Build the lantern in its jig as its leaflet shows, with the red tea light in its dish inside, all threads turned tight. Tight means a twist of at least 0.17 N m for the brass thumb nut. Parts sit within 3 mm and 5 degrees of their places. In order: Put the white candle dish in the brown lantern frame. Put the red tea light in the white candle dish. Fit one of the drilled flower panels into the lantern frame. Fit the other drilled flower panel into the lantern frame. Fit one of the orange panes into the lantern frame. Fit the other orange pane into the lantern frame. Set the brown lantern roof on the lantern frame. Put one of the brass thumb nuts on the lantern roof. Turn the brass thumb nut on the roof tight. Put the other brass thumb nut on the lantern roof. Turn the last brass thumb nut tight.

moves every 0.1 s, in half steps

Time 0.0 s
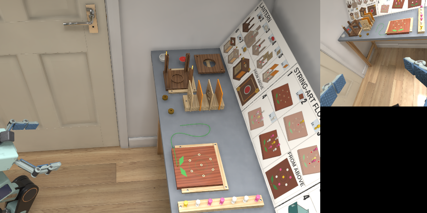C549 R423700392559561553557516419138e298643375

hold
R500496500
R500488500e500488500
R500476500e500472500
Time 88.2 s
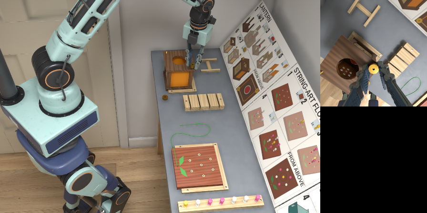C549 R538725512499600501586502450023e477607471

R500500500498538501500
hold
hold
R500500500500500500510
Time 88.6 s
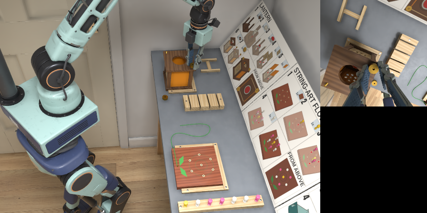C549 R538725512498600501570502429023e477607473

hold
hold
hold
R500500500500492500500
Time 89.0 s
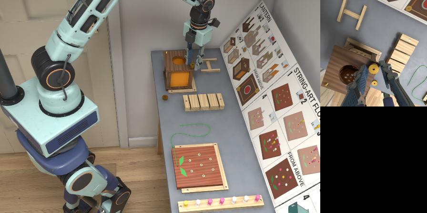C549 R538725512498600501570502429033e477607473

R500500500500456500500
R500500500500416500500
R499500498500394500500
R500500500500384500500
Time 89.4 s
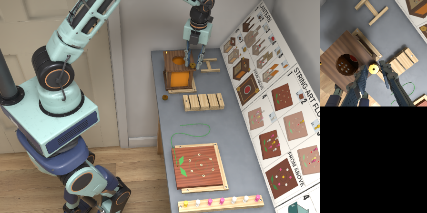C549 R538725512499600500597501474033e478607470

R500500500500384500500
R500500500500384500500e520504466
R499502498500384500500
R502502499501384502500
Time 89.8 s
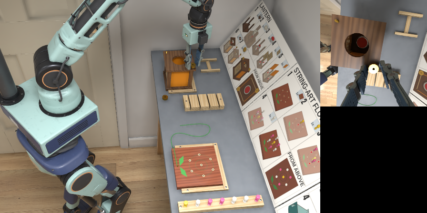C549 R538725512499600500582500558033e482608463

R501500502501382502500
R501498502500382500500
R499500498500382500500e522512465
R499502498501384502500
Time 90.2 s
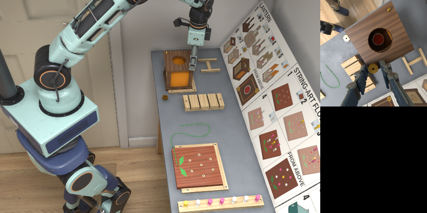C549 R538725512499600500506500600033e486610457

R502500499501386502500
R501500502500384500500
R500500500500382500500e521518468
R500502500500382500500
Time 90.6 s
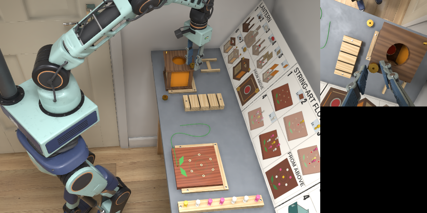C549 R538724512499600501435499576033e491614450

R500500500500384500500
R498500501500384500500e520524471
R499500498500384500500
R502502499500384500500
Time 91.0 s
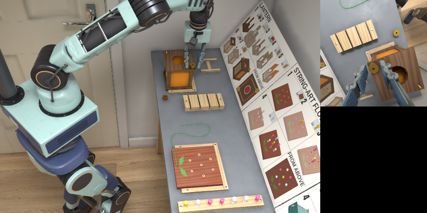C549 R538724512499600501401499488033e495618444

R501500502500382500500e522530474
R500500500500384500500
R500500500500384500500
R498502501500382500500e518532479
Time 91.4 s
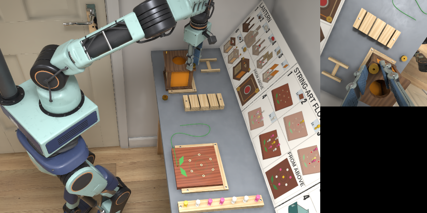C549 R538724512499600501446501416033e499624439

R500502500500384500500
R502500499500382500500
R500498500500384500500e515530482
R498500501500386500500
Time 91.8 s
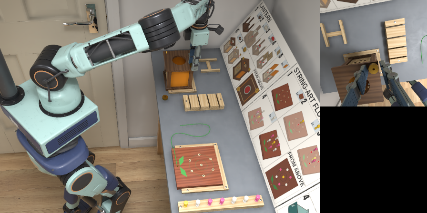C549 R538724512499600501530501405033e503631435

R500502500500388500500
R500502500500402500500e512528489
R500500500500438500500
R500500500500480500500
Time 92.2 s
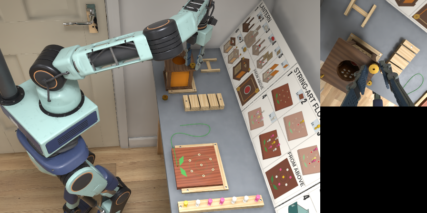C549 R538724512499600501582501443033e505636432

hold
hold
hold
R500500500500500500486
hold
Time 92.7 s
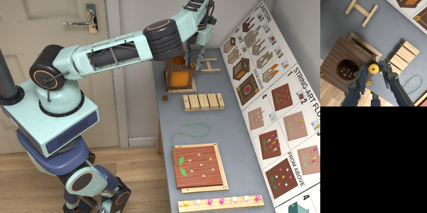C549 R538724512499600501584501446033e505636432

hold
hold
R500500500500508500500
R500500500500544500494
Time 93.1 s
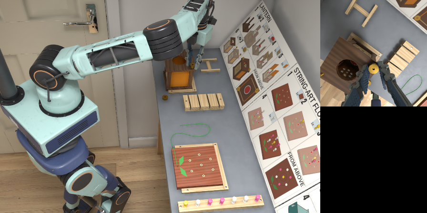C549 R538724512499600501583501445024e505636432

R500500500500584500500
R500500500500606500500e491476512
R500500500500614500500
R500500500500616500500
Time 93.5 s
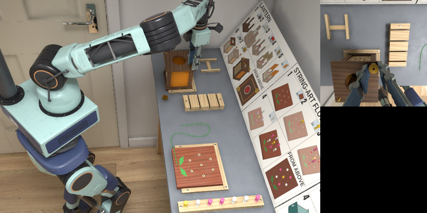C549 R538724512499600501525501403024e503631435

R500500500500616500500e485472518
R500500500500616500500
R498500501500616500500
R498500501500618500500e483472523
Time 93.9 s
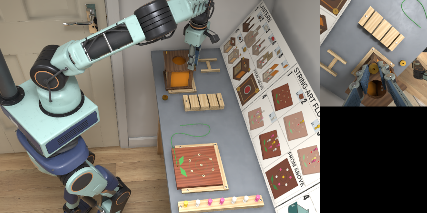C549 R538724512499600501442501419024e499624439

R499500503498618501500
R501500502498618501500
R501500502500618500500e482474526
R500500500500618500500
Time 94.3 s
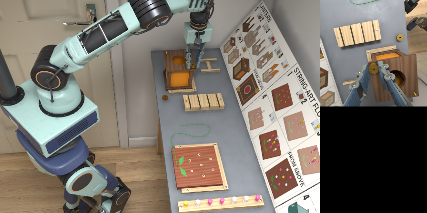C549 R538724512499600501400499493024e495618444

R500500500500618500500
R500500500500618500500e480478527
R500500500498618501500
R500500500498616501500
